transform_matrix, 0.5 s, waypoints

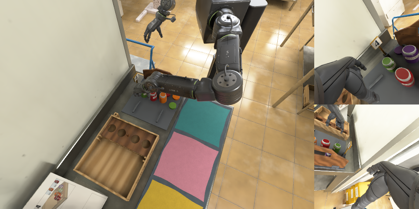R 378 -29 222, 0 0 -100, 92 39 0, 81, tips 13 -10 103, 18 89 104, 3 90 105, -11 90 102, -24 88 86. L 461 325 135, 0 1 -100, -85 53 0, 47, tips 12 1 105, 13 -80 105, 6 -37 62, -8 -34 55, -18 -33 50. Base. Camera 381 839 857, 0 -53 -85, -100 5 -3
right matrix: -0.390 0.921 0.001 0.378 0.921 0.390 -0.003 -0.029 -0.003 0.000 -1.000 0.222; gripper: 0.081; thumb: 0.013 -0.010 0.103; index: 0.018 0.089 0.104; middle: 0.003 0.090 0.105; ring: -0.011 0.090 0.102; little: -0.024 0.088 0.086
left matrix: -0.533 -0.846 0.000 0.461 -0.846 0.533 0.009 0.325 -0.007 0.004 -1.000 0.135; gripper: 0.047; thumb: 0.012 0.001 0.105; index: 0.013 -0.080 0.105; middle: 0.006 -0.037 0.062; ring: -0.008 -0.034 0.055; little: -0.018 -0.033 0.050
base: 0.000 0.000 0.000

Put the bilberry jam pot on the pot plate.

left matrix: -0.544 -0.839 0.002 0.411 -0.839 0.544 0.004 0.210 -0.005 0.001 -1.000 0.129; gripper: 0.057; thumb: 0.012 0.010 0.103; index: 0.012 -0.088 0.104
base: 0.000 0.000 -0.001
